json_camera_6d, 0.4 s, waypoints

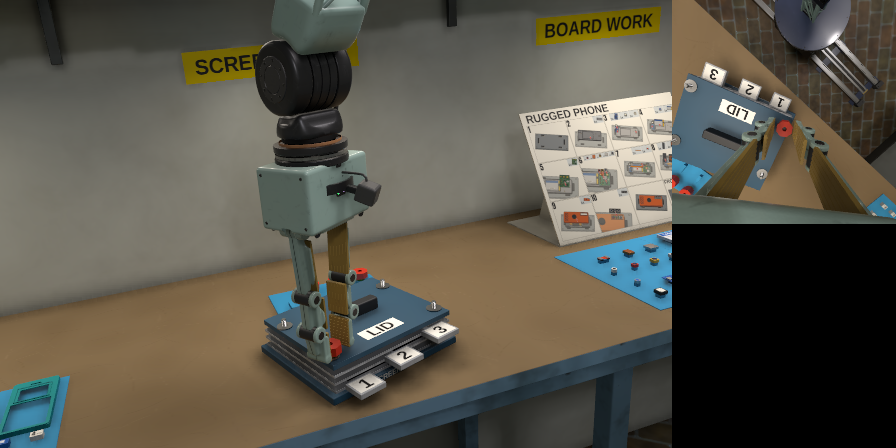R -8 148 785, 9 95 31, -60 30 -74, 37. Base. Camera 1277, -9 -95 -31
{"arm": {"position": [-0.008, 0.148, 0.785], "rotation": [0.793, 0.121, -0.598, -0.603, 0.296, -0.740], "gripper": 0.037}, "base": [0.000, 0.000, 0.000]}

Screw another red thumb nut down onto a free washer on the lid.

{"arm": {"position": [-0.012, 0.128, 0.789], "rotation": [0.861, 0.082, -0.503, -0.502, 0.309, -0.808], "gripper": 0.041}, "base": [0.000, 0.000, 0.000]}
